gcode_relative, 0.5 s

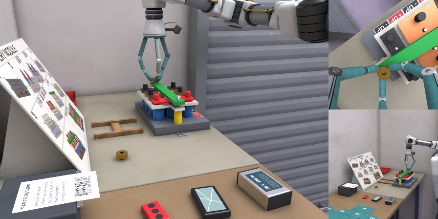R 413 -551 110, 0 -1 -100, 91 41 -1, 21, tips 0 -16 198, 16 8 198, -15 7 198. Base. Camera 709 390 320, -31 -90 -31, -94 33 -1

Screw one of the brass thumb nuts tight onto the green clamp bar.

G91 G1 X-0.2 Y0.9 Z-0.1 A-0.1 B-0.1 C-60.3 S5.7
